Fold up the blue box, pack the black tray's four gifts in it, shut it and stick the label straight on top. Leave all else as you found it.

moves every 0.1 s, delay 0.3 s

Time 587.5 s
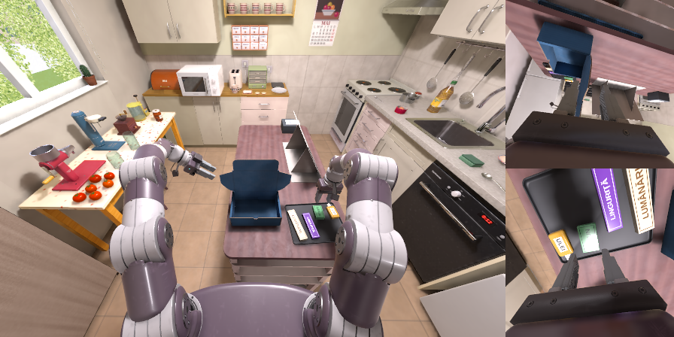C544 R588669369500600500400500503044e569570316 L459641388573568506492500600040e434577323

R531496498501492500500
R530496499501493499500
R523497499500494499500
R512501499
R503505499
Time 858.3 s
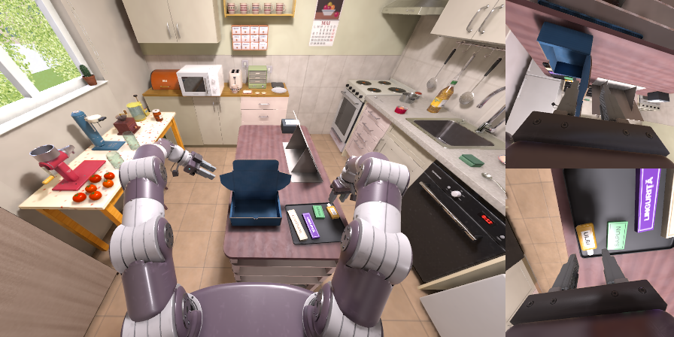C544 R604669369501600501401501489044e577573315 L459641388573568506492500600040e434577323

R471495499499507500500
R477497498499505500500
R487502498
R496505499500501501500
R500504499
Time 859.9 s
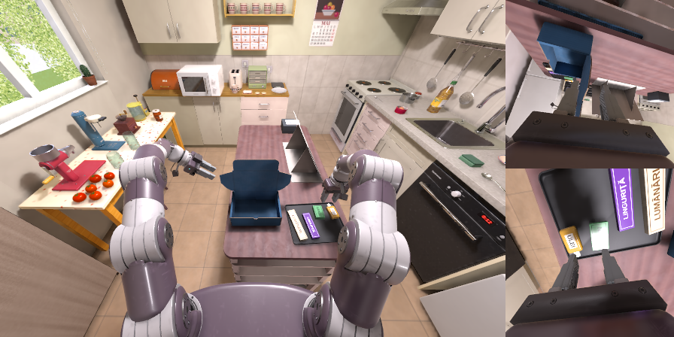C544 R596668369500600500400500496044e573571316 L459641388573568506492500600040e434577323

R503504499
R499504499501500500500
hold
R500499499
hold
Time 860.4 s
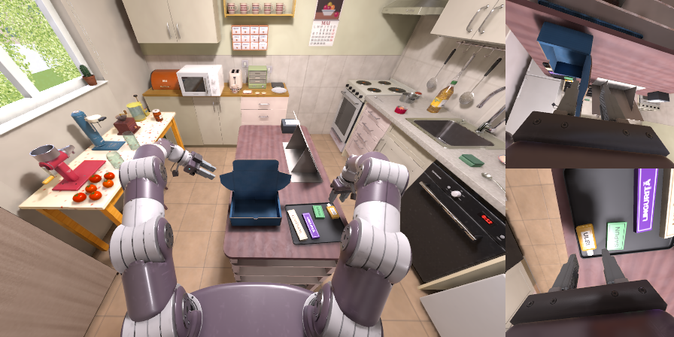C544 R604669369500600499401500489044e578574316 L459641388573568506492500600040e434577323

R499499499
R492498499500502500500
R483497499500504500500
R474496499500506500500
R469495499500508500500
R471495499500507500500
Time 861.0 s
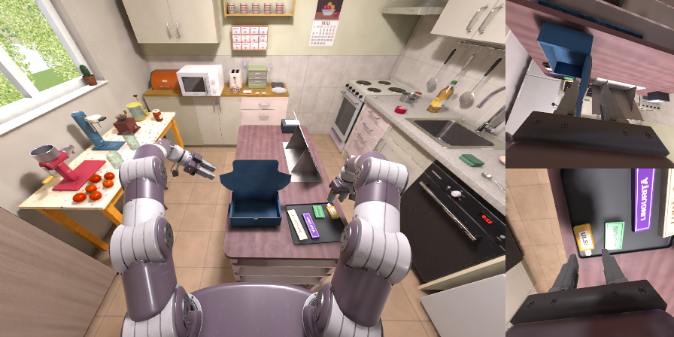C544 R602669369500600500400500491044e577573316 L459641388573568506492500600040e434577323

R477497499500505500500
R487502499500503501500
R496506499
R500504499
hold
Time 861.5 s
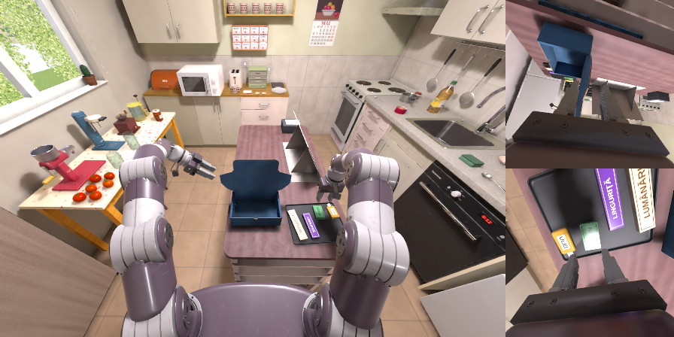C544 R588667369501600500400501502044e570569315 L459641388573568506492500600040e435577323

hold
R500499499
R501499499
R508498499500498500500
R517497499500496499500
R526496499501494499500
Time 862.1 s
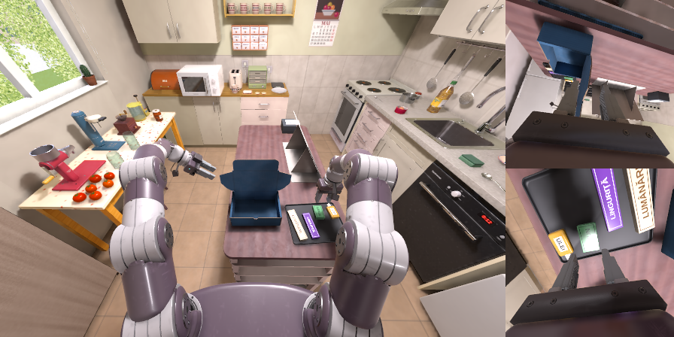C544 R588669369500600500400500503044e569570316 L459641388573568506492500600040e434577323

R531496498501492500500
R529496498501493500500
R523497499501495499500
R512501499500497499500
R503505499
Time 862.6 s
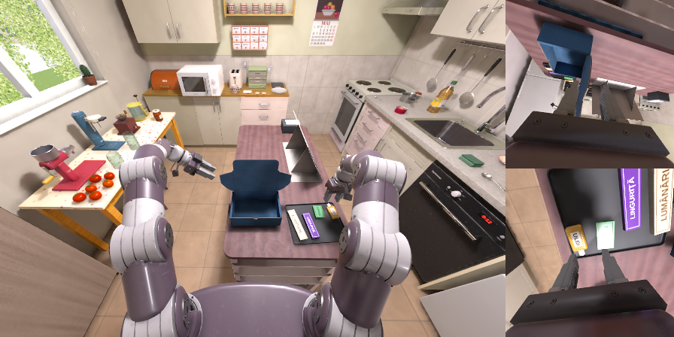C544 R600668369500600501400500493044e574571315 L459641388573568506492500600040e434577323

R500504499
hold
hold
hold
R491498499500502500500
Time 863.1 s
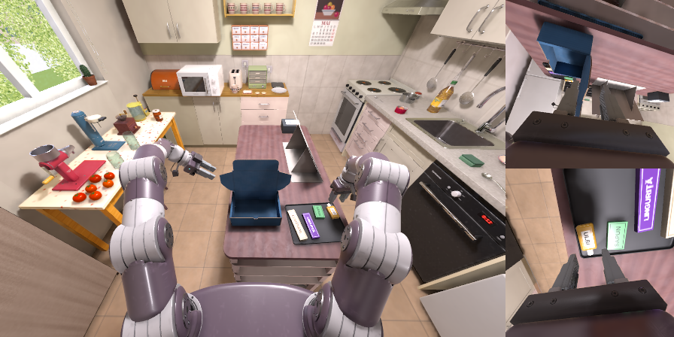C544 R604669369501600501401501489044e578573315 L459641388573568506492500600040e434577323

R482497499500504500500
R473495499500506500500
R468495498499508501500
R471495499499507501500
R477497499499505501500
R487501499500503501500
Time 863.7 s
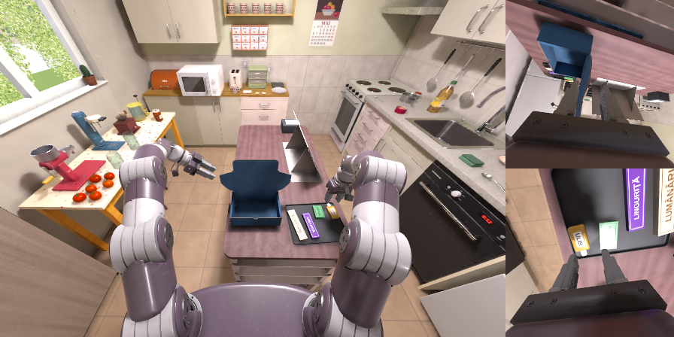C544 R598668369501600501400501495044e574571315 L459641388573568506492500600040e434577323

R496505498
R500504499500500500500
hold
hold
R500499499
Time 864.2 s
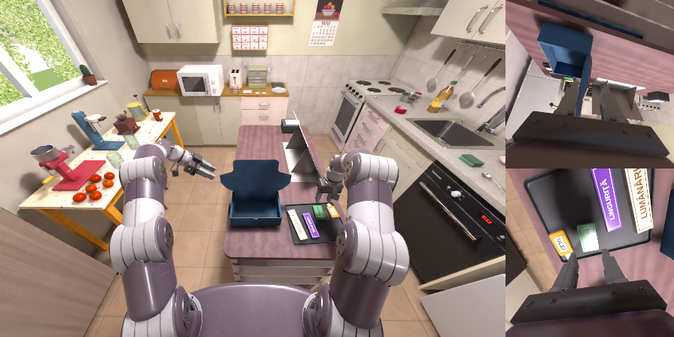C544 R588668369500600500400500503044e569569315 L459641388573568506492500600040e434577323

R502499499
R508499499500498500500
R517497499501496500500
R526496499501494500500
R531496499501492499500
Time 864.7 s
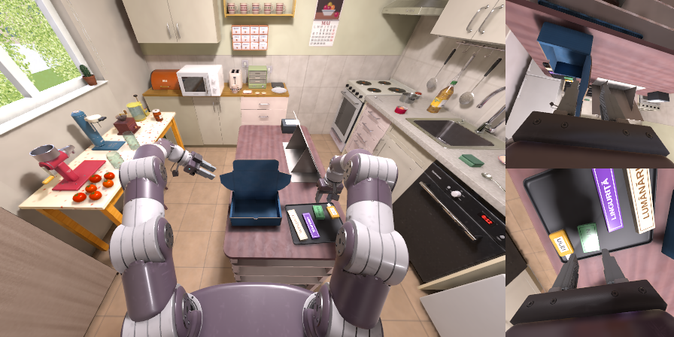C544 R589669369500600500400500502044e569570316 L459641388573568506492500600040e434577323

R529496499501493499500
R523497499501495499500
R512501499
R503505499500499500500
R500504499
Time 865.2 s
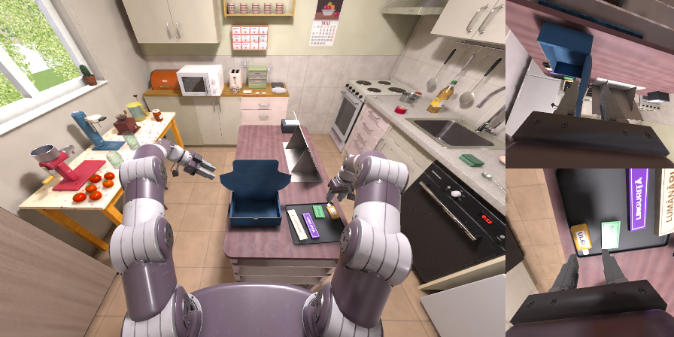C544 R602667369500600501400500491044e576572315 L459641388573568506492500600040e434577323

hold
hold
hold
R492498499500502500500
R483497499500504500500
R473495499499506500500
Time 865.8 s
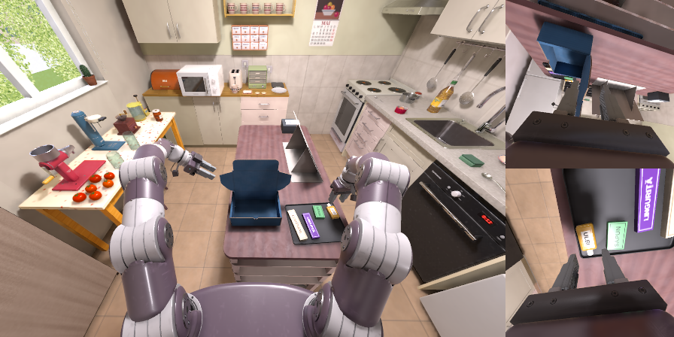C544 R604669369500600501401500489044e578573315 L459641388573568506492500600040e434577323

R468495498499507500500
R470495499500507500500
R477497499499505501500
R488502499499503501500
R496506499
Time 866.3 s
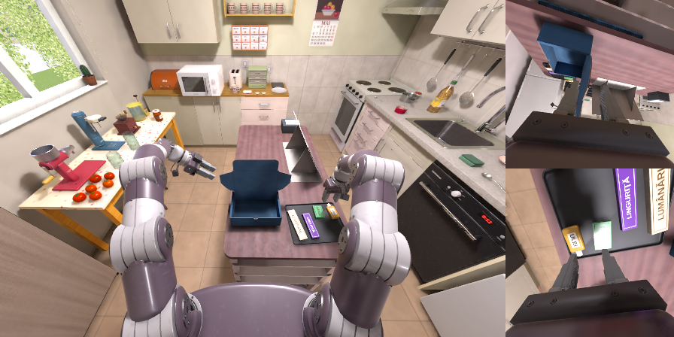C544 R594668369501600500400501497044e572570315 L459641388573568506492500600040e434577323

hold
R500501499
hold
hold
R508498499500498500500
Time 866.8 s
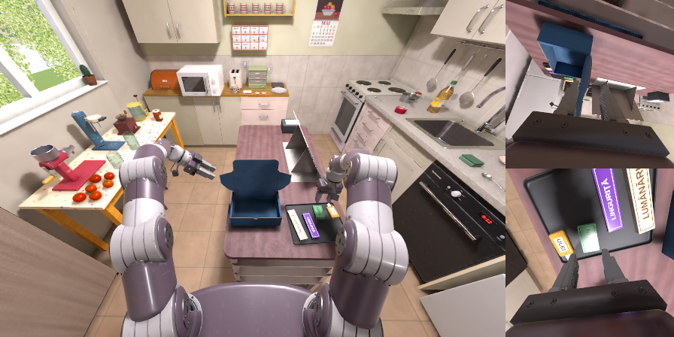C544 R588669369500600499400500503044e569570316 L459641388573568506492500600040e434577323

R517496499500496500500
R527495499501494500500
R531495498501492500500
R529496498500493500500
R523497499500495500500
R512502499500497500500
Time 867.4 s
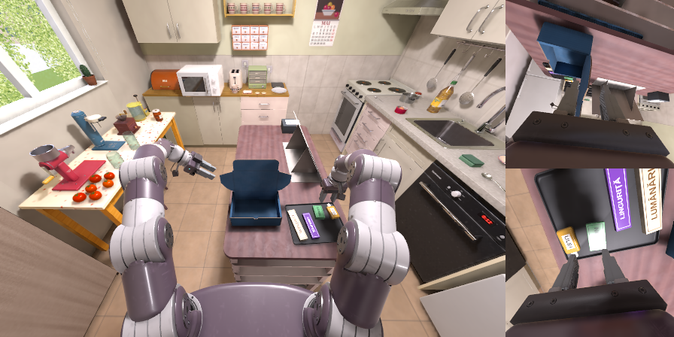C544 R595668369500600500400500497044e573571315 L459641388573568506492500600040e434577323

R503505499
R500504499500500499500
hold
hold
R491498498500502500500
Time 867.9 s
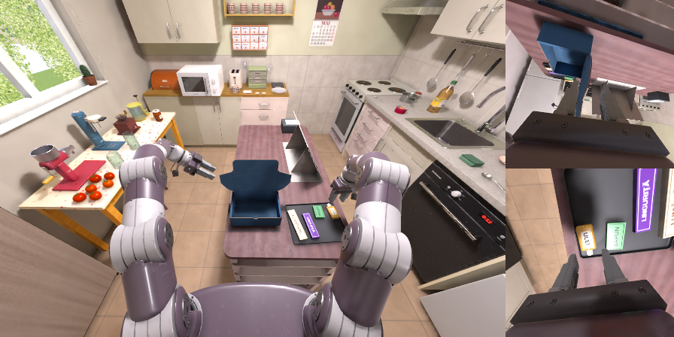C544 R604668368499600500401499489044e578574316 L459641388573568506492500600040e434577323

R483497498500504500500
R474496499500506500500
R469495499500508500500
R471495499500507500500
R477497499500505500500
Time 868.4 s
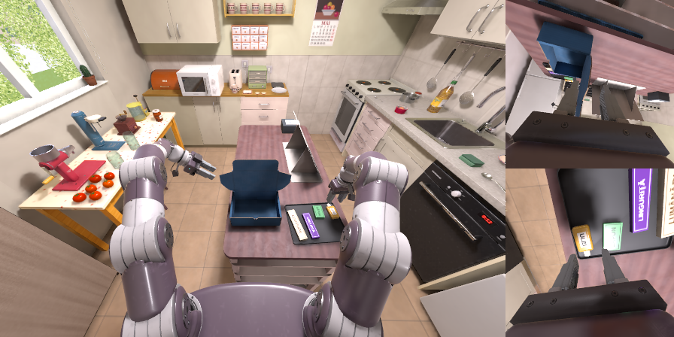C544 R601668368500600500400500492044e576572316 L459641388573568506492500600040e434577323

R487502499500503501500
R496506499
hold
hold
R500499499
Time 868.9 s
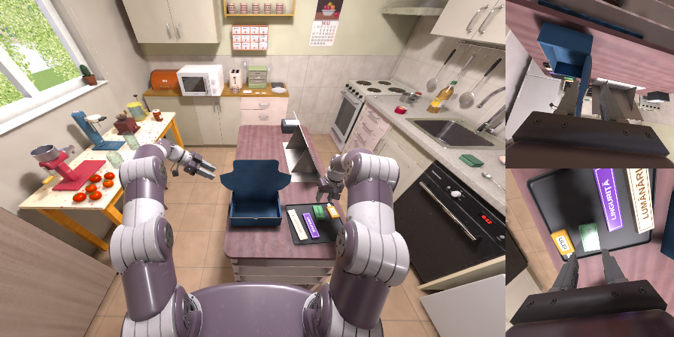C544 R588668369500600500400500503044e569569315 L459641388573568506492500600040e435577323

hold
R501499499
R508498499500498500500
R517497499501496499500
R526496499501494499500
R530496499501493500500
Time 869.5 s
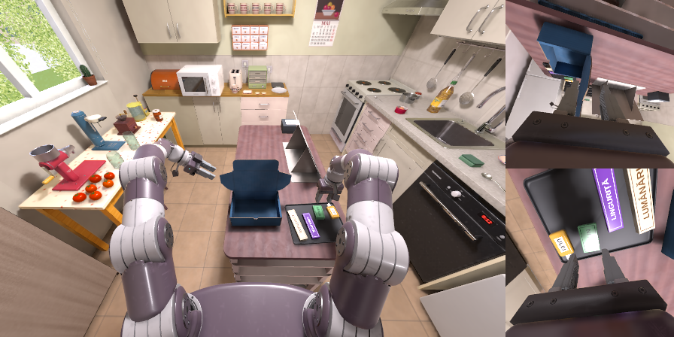C544 R589669369500600500400500502044e570570316 L459641388573568506492500600040e434577323

R528496499501493500500
R522497499501495499500
R512501499500497499500
R503506499
hold
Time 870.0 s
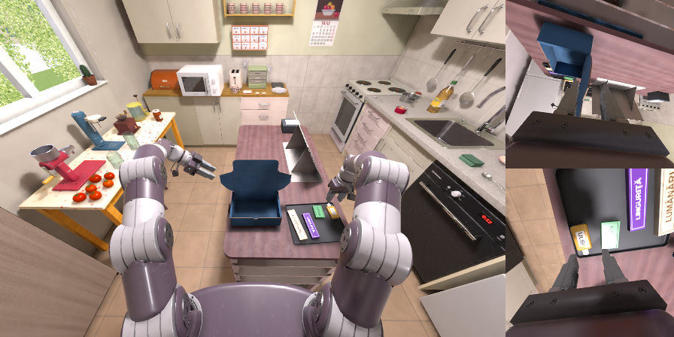C544 R602667369500600501400500491044e576572315 L459641388573568506492500600040e434577323

hold
hold
R492498499500502500500
R483497499500504500500
R474496499500506500500
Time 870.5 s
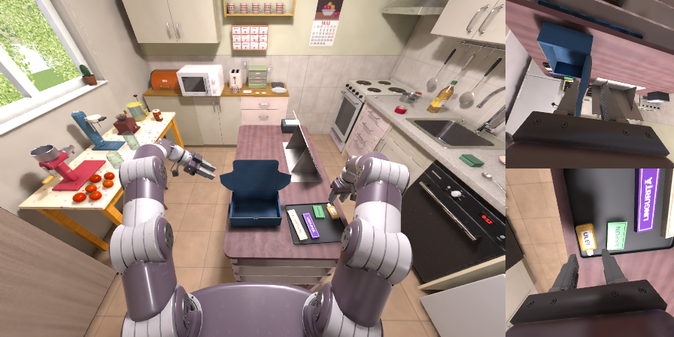C544 R604669369501600501401501489044e578573315 L459641388573568506492500600040e434577323

R468495499499508501500
R470495499499507501500
R477497498499505501500
R488502498500503500500
R496506499
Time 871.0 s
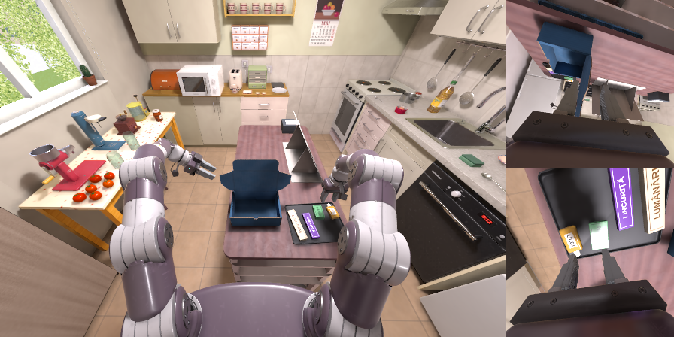C544 R592667369500600500400500499044e572570315 L459641388573568506492500600040e434577323

hold
R500501499
hold
R500499499
R502499499
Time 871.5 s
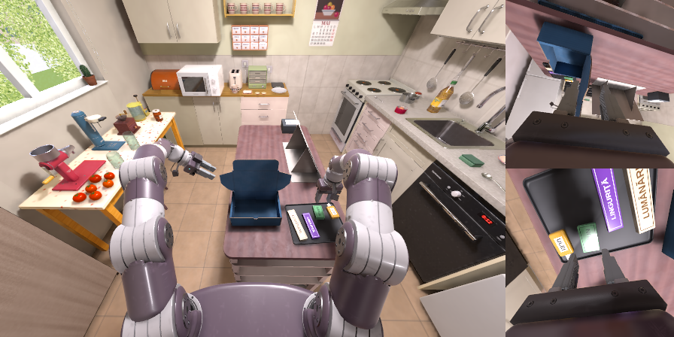C544 R588669369500600500400500503044e569570316 L459641388573568506492500600040e434577323

R508498499500498500500
R516497499500496500500
R526496499500494500500
R531495499500492500500
R529495499500493500500
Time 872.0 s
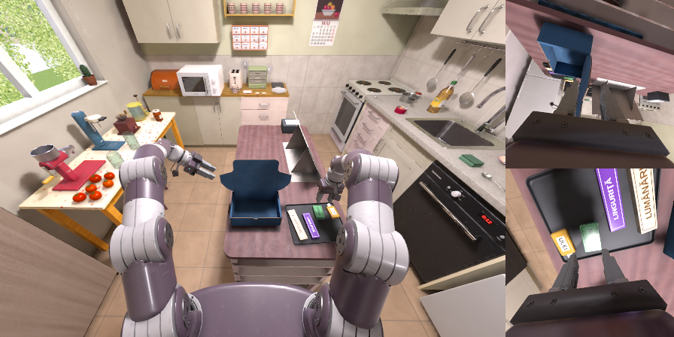C544 R590669369500600500400500501044e570570316 L459641388573568506492500600040e434577323

R522497499500495500500
R512502498500497500500
R504505499
R500504499
hold
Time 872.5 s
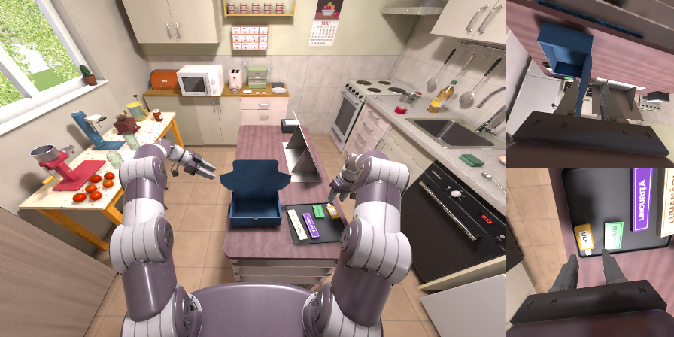C544 R604667369499600499401499490044e577573316 L459641388573568506492500600040e434577323

hold
R491498499500502500500
R482497499500504500500
R474496499500506500500
R469495499500508500500
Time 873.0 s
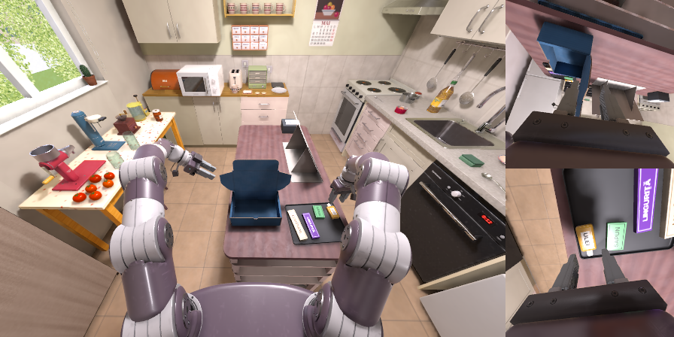C544 R604669369500600499401500490044e578574316 L459641388573568506492500600040e434577323

R471495498500507500500
R477496498500505500500
R487501499500503500500
R496506499
R500505499
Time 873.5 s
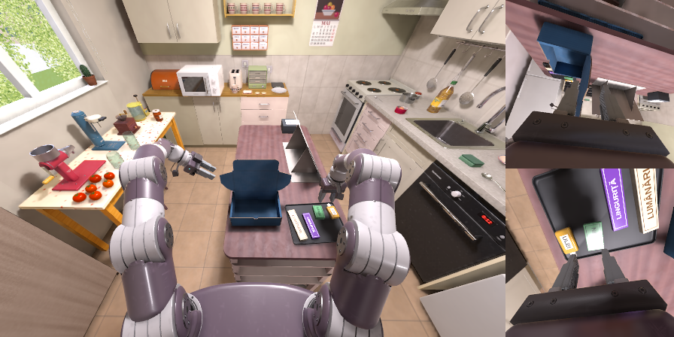C544 R590667369500600500400500501044e571570315 L459641388573568506492500600040e435577323

hold
hold
hold
R508498499500498500500
R517497500500496500500
R526496499501494500500
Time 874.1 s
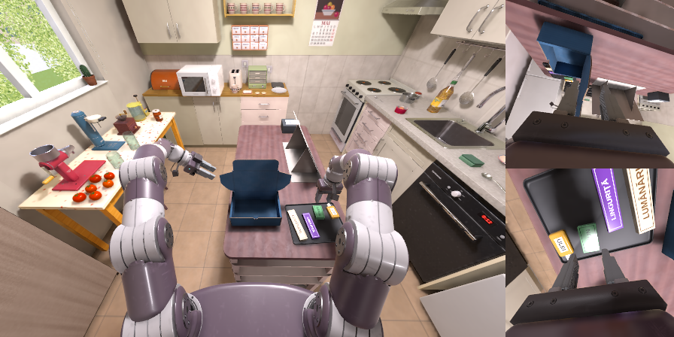C544 R588669369500600499400500503044e569570316 L459641388573568506492500600040e434577323

R531495499501492500500
R529496499500493500500
R523497499500495500500
R512502499500497500500
R504505499
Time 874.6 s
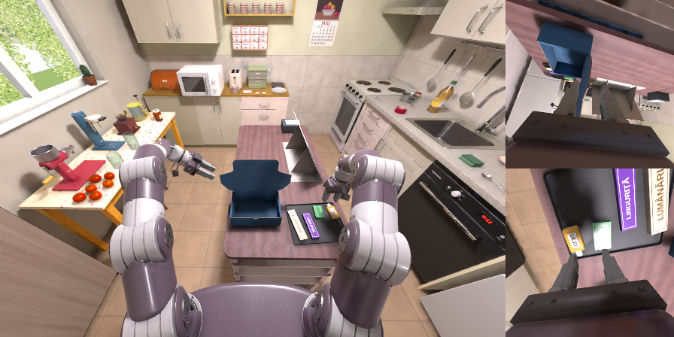C544 R598667369500600500400500494044e574571315 L459641388573568506492500600040e434577323

hold
hold
R499499499
hold
R498499499
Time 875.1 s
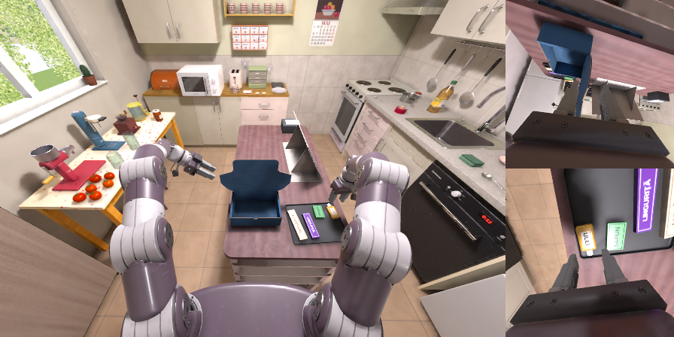C544 R604669369499600500401499489044e578574316 L459641388573568506492500600040e434577323

R492499499500502500500
R483498499500504500500
R474496499500506500500
R468494499500508500500
R470495499500507500500
R477497499500505500500
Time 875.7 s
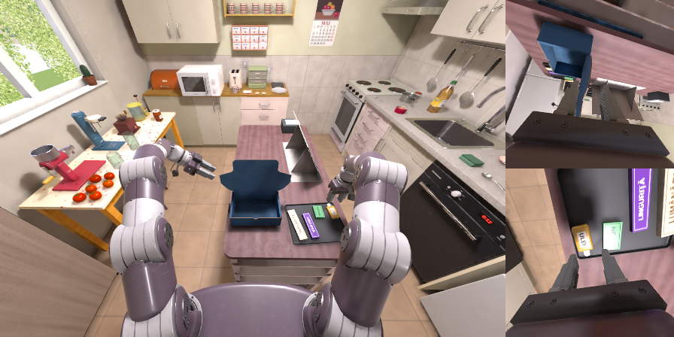C544 R600669369500600500400500492044e576573316 L459641388573568506492500600040e434577323

R487502499
R496506499500501501500
R500505499
hold
hold
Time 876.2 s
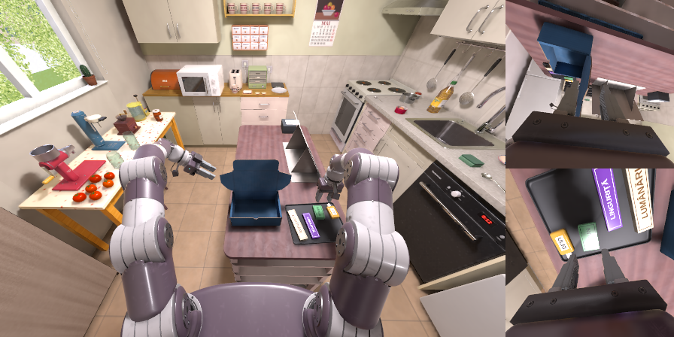C544 R588668369500600500400500502044e569569315 L459641388573568506492500600040e435577323

hold
R508497499500498500500
R517496499500496500500
R527496499500494500500
R531496498500492500500
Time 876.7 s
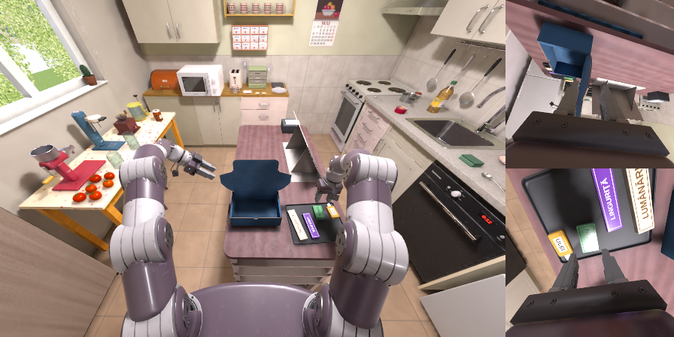C544 R588669369500600500400500502044e569570316 L459641388573568506492500600040e434577323

R529496498500493499500
R523496499500495499500
R512501499500497500500
R503505499
hold
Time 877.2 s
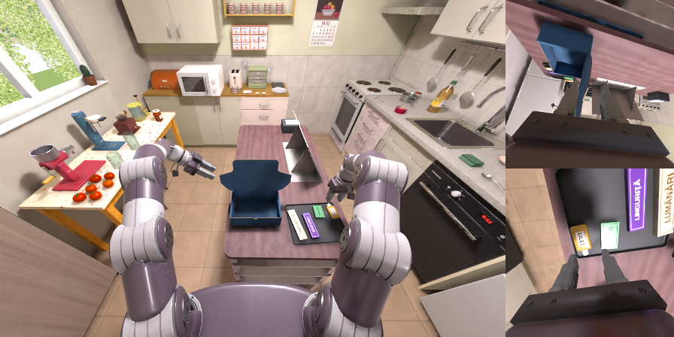C544 R602667369500600499400500491044e576572315 L459641388573568506492500600040e434577323

R500501499
hold
hold
R492498499501502500500
R482497499500504500500
R473496499500506500500
